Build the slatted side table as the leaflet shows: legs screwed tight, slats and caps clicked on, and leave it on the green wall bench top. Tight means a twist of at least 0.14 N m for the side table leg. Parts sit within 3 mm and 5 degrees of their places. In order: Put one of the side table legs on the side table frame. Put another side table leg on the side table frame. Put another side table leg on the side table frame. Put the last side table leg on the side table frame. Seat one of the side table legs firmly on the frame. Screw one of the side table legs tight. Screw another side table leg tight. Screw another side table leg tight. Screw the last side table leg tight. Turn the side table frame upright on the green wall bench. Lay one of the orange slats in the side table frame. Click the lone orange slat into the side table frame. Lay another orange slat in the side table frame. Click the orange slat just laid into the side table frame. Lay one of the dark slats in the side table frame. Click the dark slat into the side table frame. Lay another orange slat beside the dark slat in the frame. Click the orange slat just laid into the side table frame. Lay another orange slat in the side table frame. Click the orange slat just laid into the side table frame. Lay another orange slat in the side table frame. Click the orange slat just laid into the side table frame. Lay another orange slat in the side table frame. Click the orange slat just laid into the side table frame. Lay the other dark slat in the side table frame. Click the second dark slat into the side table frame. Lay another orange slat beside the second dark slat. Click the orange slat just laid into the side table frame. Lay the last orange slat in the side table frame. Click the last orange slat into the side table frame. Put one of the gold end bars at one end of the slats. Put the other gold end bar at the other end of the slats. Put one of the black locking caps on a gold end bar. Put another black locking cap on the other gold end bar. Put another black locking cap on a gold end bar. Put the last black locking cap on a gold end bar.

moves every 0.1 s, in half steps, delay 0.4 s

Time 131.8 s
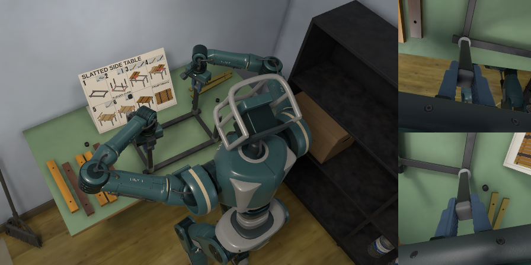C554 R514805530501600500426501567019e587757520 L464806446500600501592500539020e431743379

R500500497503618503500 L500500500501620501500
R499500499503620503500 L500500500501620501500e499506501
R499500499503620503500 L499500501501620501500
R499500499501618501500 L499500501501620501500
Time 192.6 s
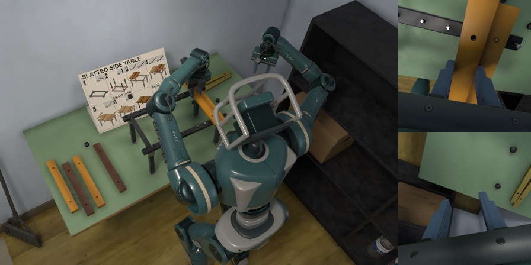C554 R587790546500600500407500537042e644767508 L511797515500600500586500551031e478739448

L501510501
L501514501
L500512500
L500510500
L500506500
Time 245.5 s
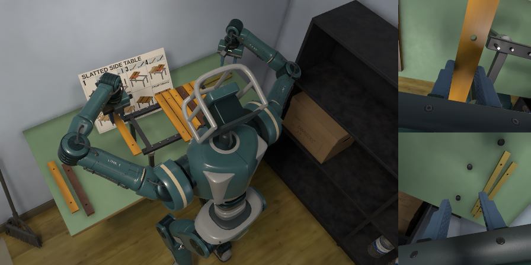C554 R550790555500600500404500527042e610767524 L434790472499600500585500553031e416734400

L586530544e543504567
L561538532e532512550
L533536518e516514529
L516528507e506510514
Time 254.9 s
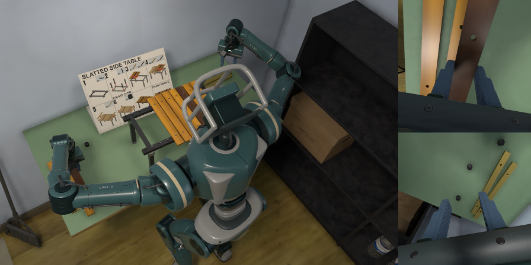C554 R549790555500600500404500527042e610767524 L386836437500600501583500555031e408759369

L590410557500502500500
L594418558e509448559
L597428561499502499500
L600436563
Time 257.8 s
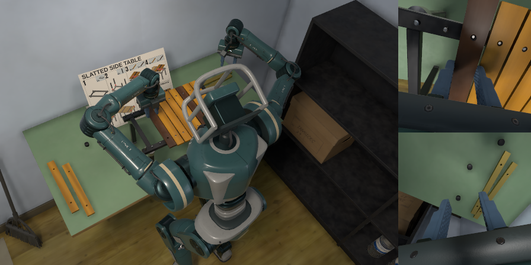C554 R550790555500600500404500527042e610767524 L465801488501600500586499552031e427734424

hold
hold
hold
L501494493
L501484482
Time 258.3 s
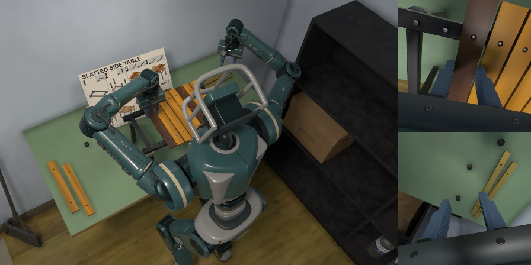C554 R550790555500600500404500527042e610767524 L465801488501600500586499552037e427734424

L502480463
L502488443e485480458
L502500441
L501510453
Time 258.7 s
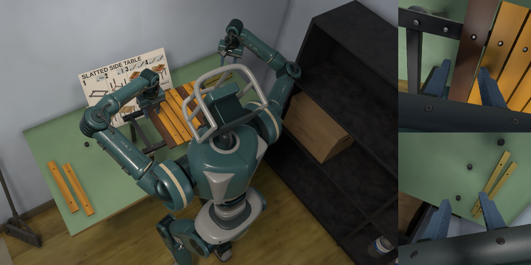C554 R550790555500600500404500527042e610767524 L465801487501600500586499552042e426734424

L502514475
L501518490
L500520497
L499522499
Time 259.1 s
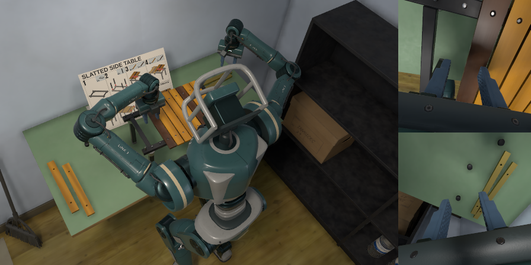C554 R550790555500600500404500527042e610767524 L465798477501600500586499552042e424731416

L499522499
hold
hold
L499502499
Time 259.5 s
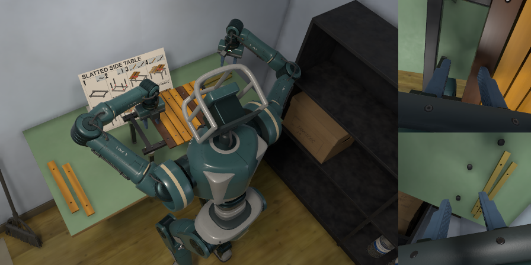C554 R550790555500600500404500527042e610767524 L465801474501600501586499552042e422732414

L497482497
L487468496
L469460492
L433468480499500501500
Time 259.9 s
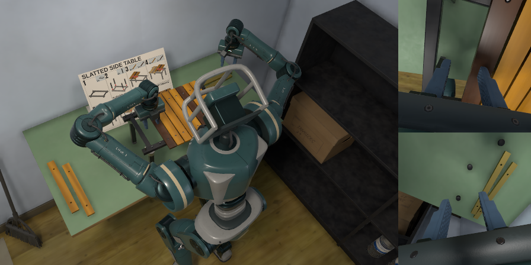C554 R550790555500600500404500527042e610767524 L465801474502600502586497552042e422732414

L401478470
L382496464
L376510461e469526423
L375524460500498500500e473530427
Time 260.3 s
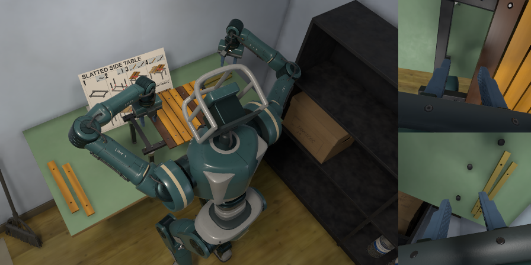C554 R550790555500600500404500527042e610767524 L461795473501600500586499551042e421731411

L378532460e478534434
L381542459499498501500
L381548459500498503500
L382552461
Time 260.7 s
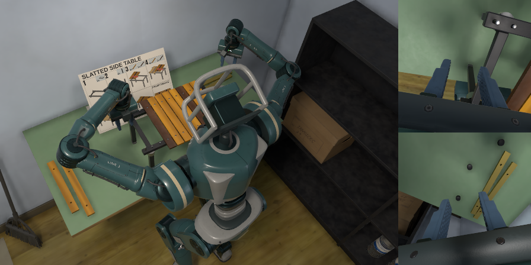C554 R550790555500600500404500527042e610767524 L436795465501600500586499552042e414735396

L385556461501496501500
L391560464
L392566462e496528485
L393570464499498501500
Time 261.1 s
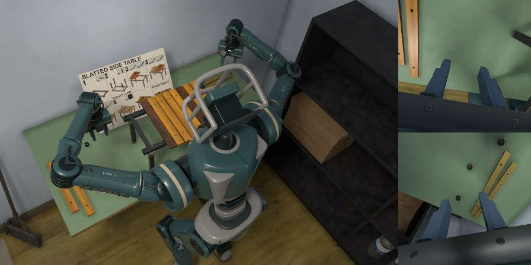C554 R550790555500600500404500527042e610766524 L411804456501600500585499553042e410743383

L395572465
L402576466501498501500
L410578469
L426574476
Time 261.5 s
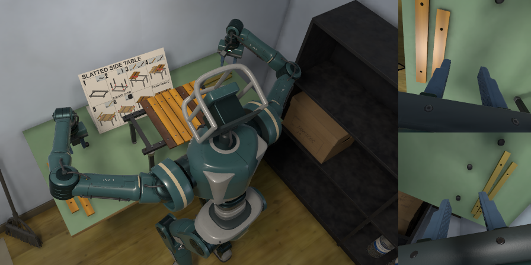C554 R550790555500600500404500527042e610766524 L388817448501600500584499554042e409750377

L447566485
L472548495
L489530500
L499514501
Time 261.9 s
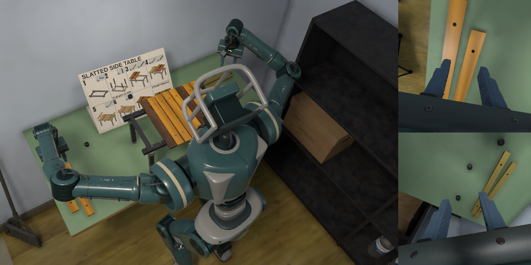C554 R550790555500600500404500527042e610767524 L368833440501600500583499556042e407758379

hold
hold
hold
hold
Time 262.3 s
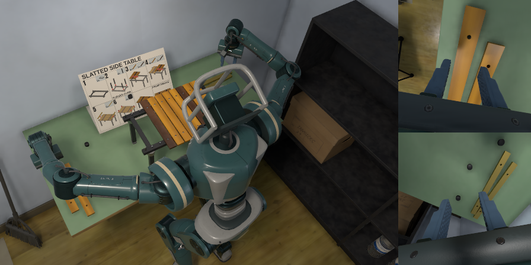C554 R550790555500600500404500527042e610767524 L363842438500600500583500555042e407763383

L503514497500498500500
L506528491
L508536489
L507538490
L504536493
L501534496
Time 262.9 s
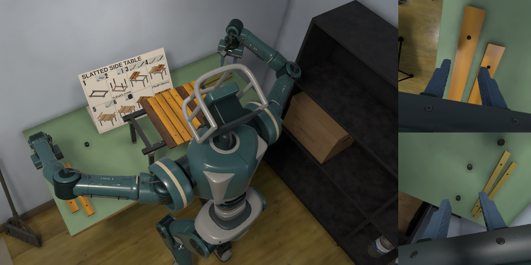C554 R550790555500600500404500527042e610767524 L363843439500600500583500556042e407764383

L500526500
L501518501
hold
L500502500
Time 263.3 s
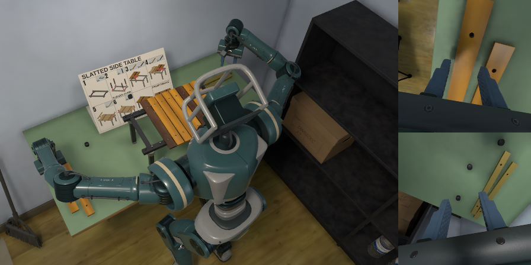C554 R550790555500600500404500527042e610767524 L364851436500600500583500556042e407767382

hold
hold
L500500500500500500460
L500500500500500500460
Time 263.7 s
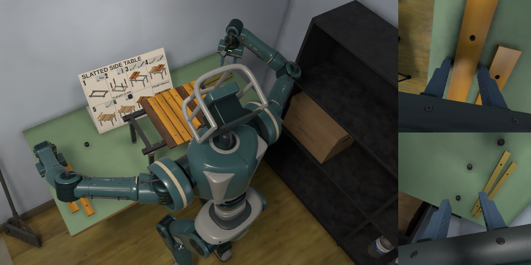C554 R550790555500600500404500527042e610767524 L364855436500600500583500556042e407769383

L500500500500500500460
hold
L500496500
L503478500e499482496
L507454501
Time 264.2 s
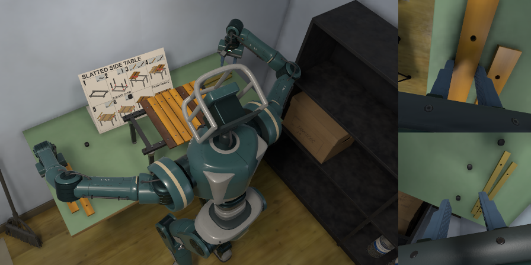C554 R550790555500600500404500527042e610767524 L364855436500600500583500556032e407769383

L526424511
L544406521
L561398529
L574400533
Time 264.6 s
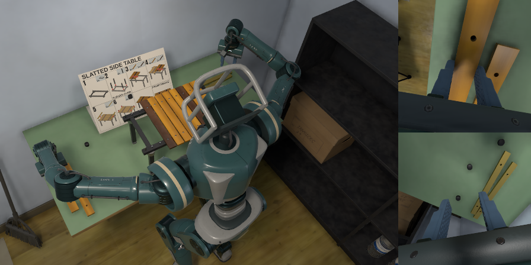C554 R549790555500600500404500527042e610767524 L365852436500600500583500556031e407768383

L581406534499502499500
L584410537
L588412541499504499500e506460511
L591416544e507454521
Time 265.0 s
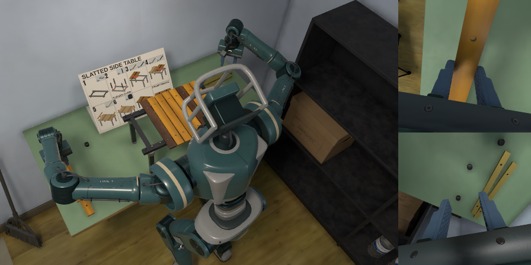C554 R550790555500600500404500527042e610767524 L375833441500600500583500556031e407759377

L594424544
L597428547500502500500
L600432549500504500500
L601438551
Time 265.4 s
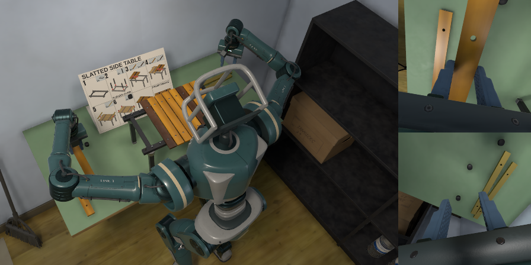C554 R550790555500600500404500527042e610767524 L392814449500600500584500554031e409751376

L605446552499502499500
L607452553500502500500e524456565
L610462556e528458572
L610474559501502499500e532464576
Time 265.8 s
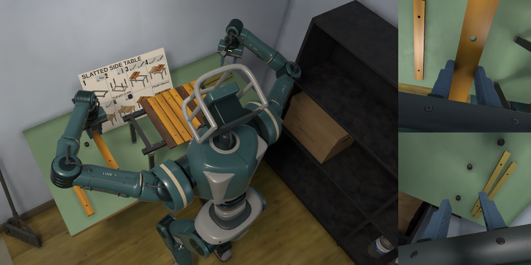C554 R550790555500600500404500527042e610767524 L413799459499600500585500553031e410743383

L607492559
L601508556
L583526547
L560536536
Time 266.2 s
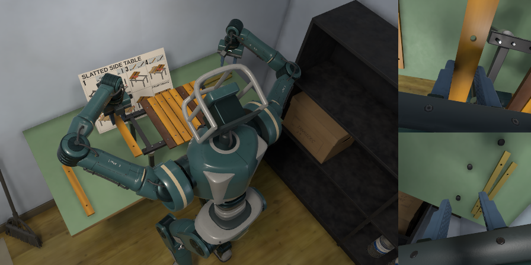C554 R550790555500600500404500527042e610767524 L435790470499600500585501552031e415734397

L531534519
L510526507
L501514501
L500506500
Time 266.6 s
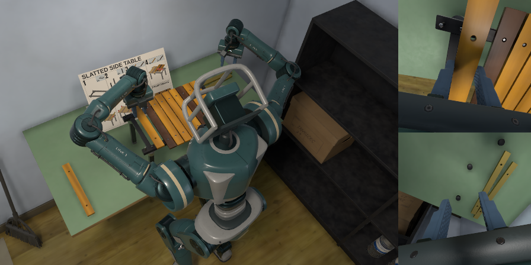C554 R550790555500600500404500527042e610767524 L454793481500600500586500552031e422731413

hold
hold
L500506500
L499512501
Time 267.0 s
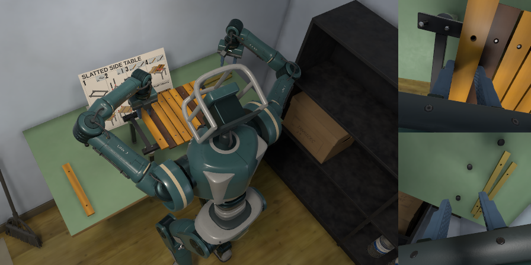C554 R549790555500600500404500527042e610767524 L457797483500600500586500552031e423733417

L499516501
L500514500
L501510499
L500506500
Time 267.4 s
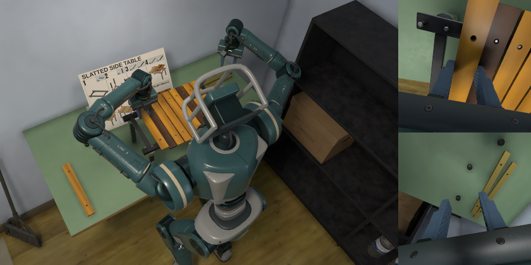C554 R550790555500600500404500527042e610767524 L457798483500600500586500552031e423733417

hold
hold
hold
L499500499500500500511
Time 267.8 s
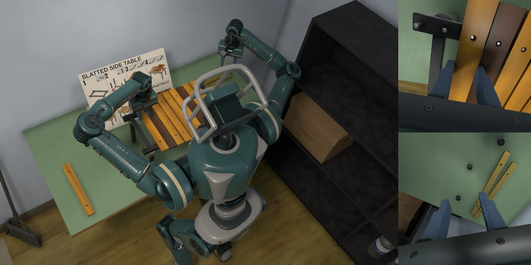C554 R550790555500600500404500527042e610767524 L457801483500600500586500551031e423734418

hold
L500500500
hold
L501494493
L501484482
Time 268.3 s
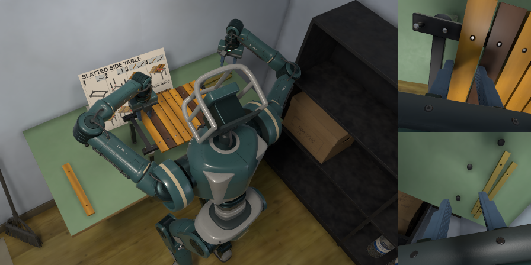C554 R550790555500600500404500527042e610767524 L457801483500600500586500552039e423734418

L501480462
L503488442
L503500439
L502508455
